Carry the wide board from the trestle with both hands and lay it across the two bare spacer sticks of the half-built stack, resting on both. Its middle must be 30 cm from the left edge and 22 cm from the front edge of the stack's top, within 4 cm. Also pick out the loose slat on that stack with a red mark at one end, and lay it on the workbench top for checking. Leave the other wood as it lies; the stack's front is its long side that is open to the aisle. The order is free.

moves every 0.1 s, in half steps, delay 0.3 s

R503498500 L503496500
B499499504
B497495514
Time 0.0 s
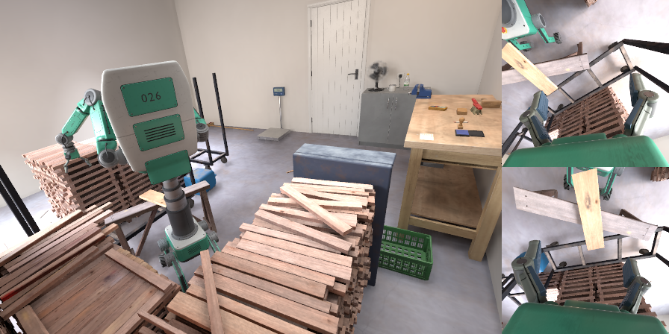C526 R287660695500600500417500445116e362584730 L202648615500600500417500445116e269543622

B495489527
B492484540
B490479552
B489475562
B488473569
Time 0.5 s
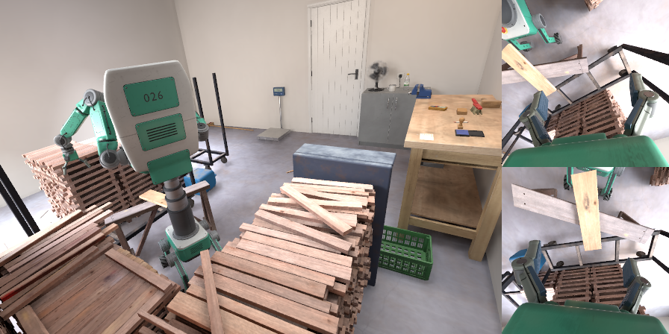C526 R286660692501600500420500440116e359584731 L205649606501600500420501440116e272543619

B487472573
B486471574
B486472573
B487473570
B489476563
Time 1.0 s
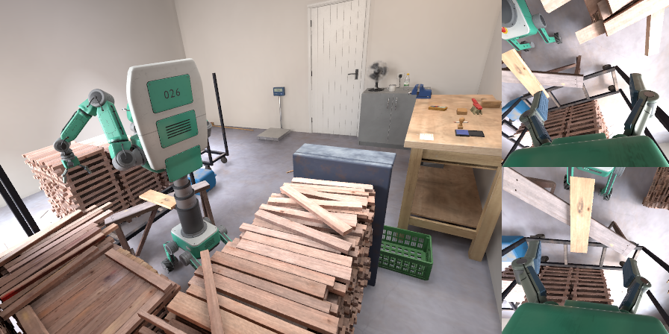C526 R284660679500600500437500422116e346584735 L227648576500600500437500422116e288543605

B490479554
B492483543
B494488530
B497494516
hold
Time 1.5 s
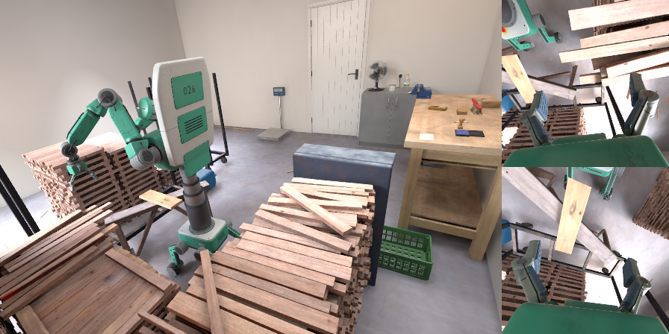C526 R285660666500600500456500410116e331584734 L251648553500600500456500410116e306543594

hold
hold
hold
hold
hold
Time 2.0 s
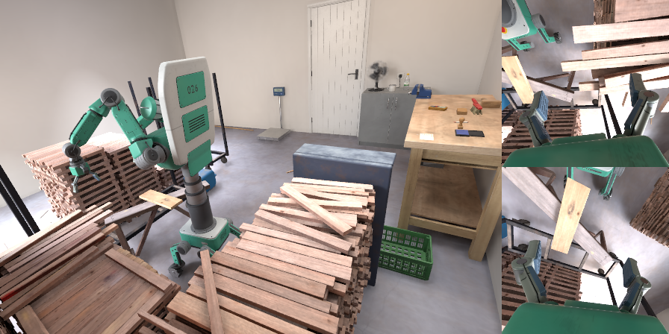C526 R285660663500600500461500408116e328584733 L258648548500600500461500408116e311543592

hold
L505500504500500497500
L512510507501504493500e487504494
L521526512502506486500e477506486
L531540516501510477500e467508480
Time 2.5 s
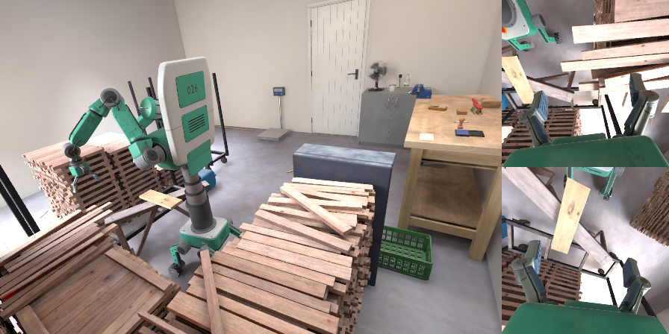C526 R285660663500600500461500408116e328584733 L258648548501600500461500408116e311543592

L540550520502514470500e458514475
L549556525501516464500e453516469
L559560529499522460500e445522462
L564560530502526457500e439526457
L567558529502530457500e434532451
